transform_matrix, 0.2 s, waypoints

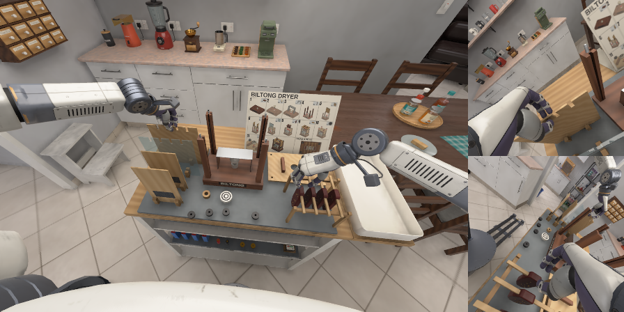R 458 -195 184, 0 0 -100, 0 100 0, 22, tips 15 28 124, 24 65 125, 6 65 125, -10 40 66, -22 39 60. L 636 311 236, 0 -1 -100, -100 0 0, 9, tips 16 -37 123, 24 -61 125, 6 -60 124, -10 -40 65, -22 -39 59. Base. Head 6 50. Camera 127 8 691, 64 7 -76, 11 -99 0
right matrix: -1.000 0.001 -0.003 0.458 0.001 1.000 -0.004 -0.195 0.003 -0.004 -1.000 0.184; gripper: 0.022; thumb: 0.015 0.028 0.124; index: 0.024 0.065 0.125; middle: 0.006 0.065 0.125; ring: -0.010 0.040 0.066; little: -0.022 0.039 0.060
left matrix: -0.004 -1.000 -0.002 0.636 -1.000 0.004 -0.007 0.311 0.007 0.002 -1.000 0.236; gripper: 0.009; thumb: 0.016 -0.037 0.123; index: 0.024 -0.061 0.125; middle: 0.006 -0.060 0.124; ring: -0.010 -0.040 0.065; little: -0.022 -0.039 0.059
base: 0.000 0.000 0.000
head: 0.107 0.867

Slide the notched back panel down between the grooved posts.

right thumb: 0.015 0.029 0.124; little: -0.021 0.039 0.059
left matrix: -0.003 -1.000 0.000 0.636 -1.000 0.003 -0.007 0.311 0.007 0.000 -1.000 0.223; gripper: 0.015; thumb: 0.015 -0.032 0.124; index: 0.024 -0.062 0.126; middle: 0.006 -0.062 0.125; ring: -0.010 -0.040 0.067; little: -0.021 -0.040 0.060
